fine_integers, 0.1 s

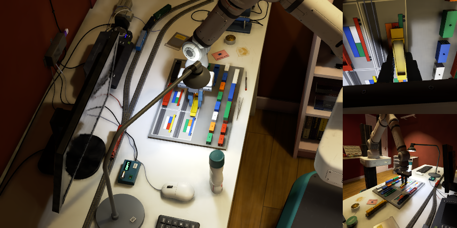R 601 36 30, -3 10 -99, -97 -22 0, 19. Base. Camera 68 1209 1421, 31 -59 -75, -90 -43 -4
60054,3575,3034,-24044,19148,1308,1853,0,0,0

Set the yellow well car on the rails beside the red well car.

61154,5041,4506,-24033,19136,1280,1581,-2,0,0
